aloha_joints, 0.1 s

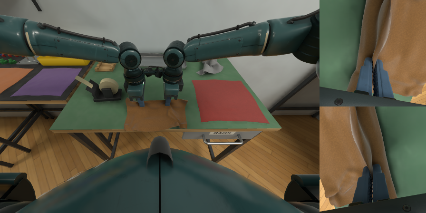R joints 106 19 -112 97 105 -69 -18, 440 -33 858, -1 6 -100, 100 0 -1, 4. L joints 109 27 -116 103 105 -67 -20, 436 77 857, 0 -6 -100, -100 0 0, 5. Torso joints 303. Base. Head 0 50. Camera 106 0 1226, 64 0 -77, 0 -100 0
[1.899, 0.463, -2.018, 1.801, 1.824, -1.165, -0.347, 0.04, 1.852, 0.338, -1.958, 1.699, 1.838, -1.202, -0.312, 0.04, 0.303, 0.000, 0.000, 0.000, 0.001, 0.872]

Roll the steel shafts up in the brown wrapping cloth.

[1.902, 0.464, -2.014, 1.799, 1.827, -1.170, -0.349, 0.02, 1.854, 0.338, -1.956, 1.697, 1.837, -1.204, -0.312, 0.05, 0.303, 0.000, 0.000, 0.000, 0.003, 0.872]
